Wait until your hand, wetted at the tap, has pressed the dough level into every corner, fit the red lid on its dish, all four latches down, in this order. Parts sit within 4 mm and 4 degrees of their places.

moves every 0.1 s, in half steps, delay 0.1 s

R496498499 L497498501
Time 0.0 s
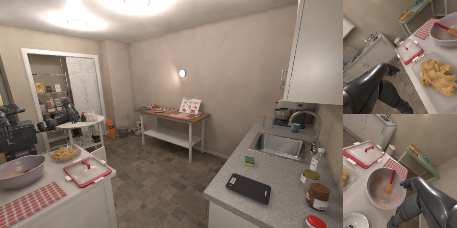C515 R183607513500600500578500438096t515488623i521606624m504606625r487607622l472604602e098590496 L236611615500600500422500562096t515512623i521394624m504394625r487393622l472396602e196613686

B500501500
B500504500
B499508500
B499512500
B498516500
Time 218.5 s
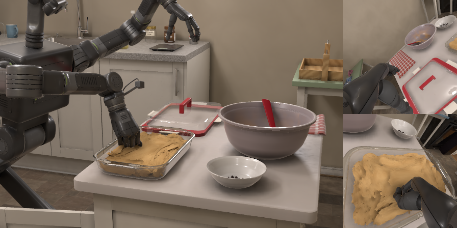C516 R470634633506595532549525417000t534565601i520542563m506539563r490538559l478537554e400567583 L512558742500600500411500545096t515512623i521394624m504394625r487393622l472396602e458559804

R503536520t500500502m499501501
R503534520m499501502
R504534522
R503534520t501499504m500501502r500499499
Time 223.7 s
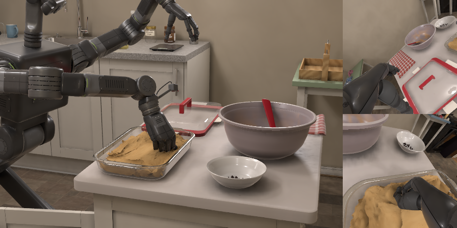C516 R499634624508595531549523416000t534566599i520542563m505540564r490538559l478537554e413571594 L511558742500600500411500545096t515512623i521394624m504394625r487393622l472396602e458559804

R503538523t501499504
Rt501499505
R501528517
R499488516t501498506
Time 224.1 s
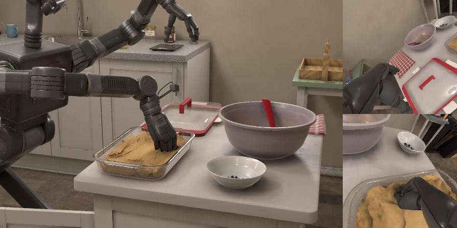C516 R499635625509595530548522415000t533567598i521542563m505540564r490538559l478537554e414571595 L511558742500600500411500545096t515512623i521394624m504394625r487393622l472396602e458559804

R499446516t502497507m501500501
R504418525505504504500t502496506
R504418525503512500500t500499501
R500484526501514502500m500500499
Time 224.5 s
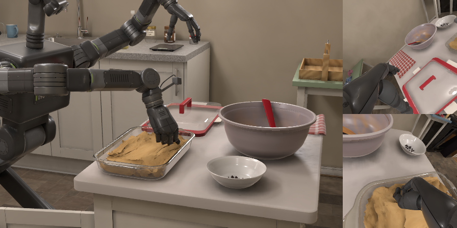C516 R501627628506595532548525416000t535564605i521542564m506540564r490538559l478537554e415567596 L513559742499600500411500545096t515512623i521394624m504394625r487393622l472396602e458560804

R499550516501510502500t499501498
R501590512
R505582509t499501498
R503556513
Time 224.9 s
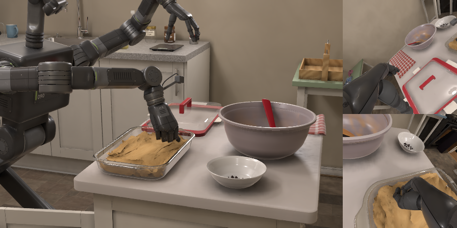C516 R501631632508594532541526413000t535564604i521542563m506540564r490538559l478537554e418570600 L512558742500600500411500545096t515512623i521394624m504394625r487393622l472396602e458559804

R499542516t500500501
R502538519m499500501
R504536522t499498504
R503536523
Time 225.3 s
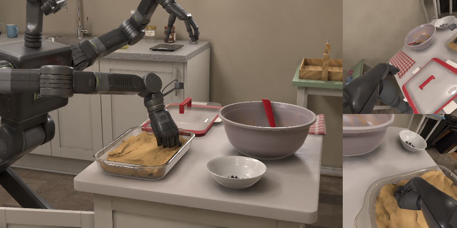C516 R502635633510595530541523412000t535567598i521542563m506540563r490538559l478537554e419572601 L511558742500600500411500545096t515512623i521394624m504394625r487393622l472396602e458559804

R503534523t499497506
R501534522m500501501
R500526520t499497507
R498486517t499496508
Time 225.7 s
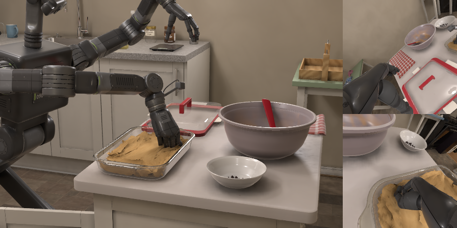C516 R503635634511595529541523412000t534568597i521542563m505540564r490538559l478537554e420572603 L511558742500600500411500545096t515512623i521394624m504394625r487393622l472396602e458559804

R497450520t500495508
R496458528t500494508
R489488529t500499501
R488536527m500500499
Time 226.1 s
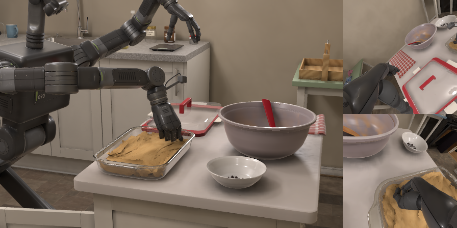C516 R504629638508595532541526413000t534563605i520542563m505541565r490538559l478537554e421569604 L512559742500600500411500545096t515512623i521394624m504394625r487393622l472396602e458560804

R496556518t500501498
R503552513t500501498
R504542512t500500501
R505540516t500500502
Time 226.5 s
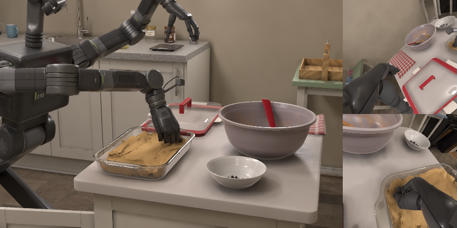C516 R503634642510594531542525413000t535566600i520542563m505540563r490538559l478537554e422571606 L511558742500600500411500545096t515512623i521394624m504394625r487393622l472396602e458559804

R506538518t500499503m500500501
R505538519
R505538519r500500499
Rt500497505
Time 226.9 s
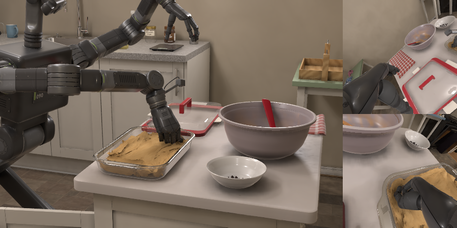C516 R504635643511595530541523412000t534568598i521542563m505540563r490538559l478537554e423572608 L511558742500600500411500545096t515512623i521394624m504394625r487393622l472396602e458559804

R502528516m500500502
R501490514t500496506
R501450514
R503446513t501495507
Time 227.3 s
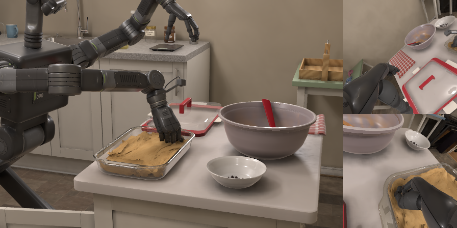C516 R504634644510595530541524412000t534568598i521542563m506540564r490538559l478537554e424571608 L511558742500600500411500545096t515512623i521394624m504394625r487393622l472396602e458560804

Rt500498503m500500499
Rt500501499
hold
hold
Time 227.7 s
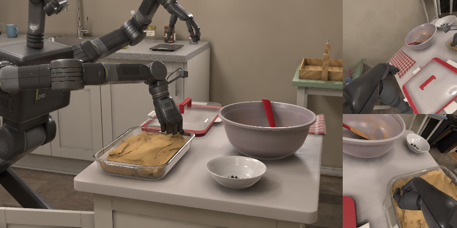C516 R505627646508594532541526413000t535563605i520542563m506540564r490538558l478537554e424568609 L512558742500600500411500545096t515512623i521394624m504394625r487393622l472396602e458559804

Rt500501498
R498498501
Rt500501499
hold
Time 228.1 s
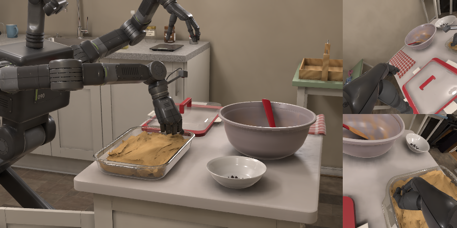C516 R504627646508594532541526413000t535565602i520542563m506540564r490538558l478537554e423568609 L512558742500600500411500545096t515512623i521394624m504394625r487393622l472396602e458559804

R483496498
R450488501e478478471
R421490503500502500500
R414510503
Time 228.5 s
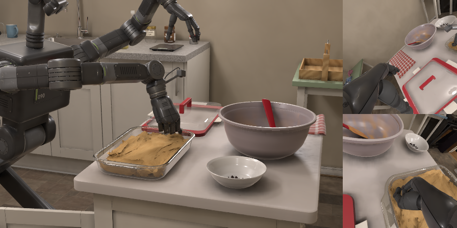C516 R501627646508594532542526413000t535565602i520542563m506540564r490538558l478537554e422567606 L512559742500600500411500545096t515512623i521394624m504394625r487393622l472396602e458559804

R430540504
R460562508500500500500
R481566512
R489548516
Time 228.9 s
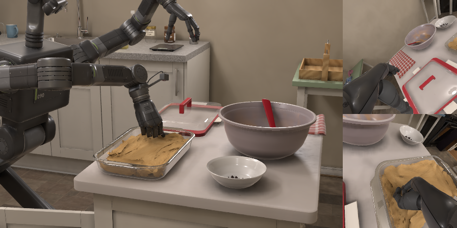C516 R488632647509594532541526412000t535565601i520542563m506540564r490538558l478537554e417566600 L511558742500600500411500545096t515512623i521394624m504394625r487393622l472396602e458559804

R489540519t499498503
R490538520t498497504
R490536523t498495507m500501500
R488536524
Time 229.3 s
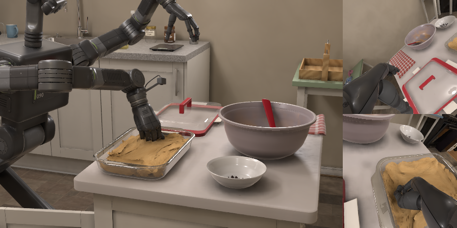C516 R488634648512595530541523412000t535569595i521542563m505540564r490538558l478537554e418568601 L511558742500600500411500545096t515512623i521394624m504394625r487393622l472396602e458559804

R488536524t497494509
Rt497493510
R489518519t497492511m500500499
R491474517t496491512
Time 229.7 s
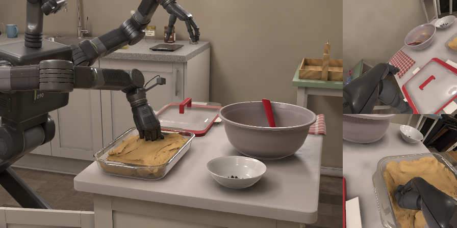C516 R487634650512595530541523411000t535570595i521542563m505541565r490538558l478537554e419568601 L511558742500600500411500545096t515512623i521394624m504394625r487393622l472396602e458559804

R492446516t496490512
R494448515t496489512m500499499
Rt499497502
Rt502502498
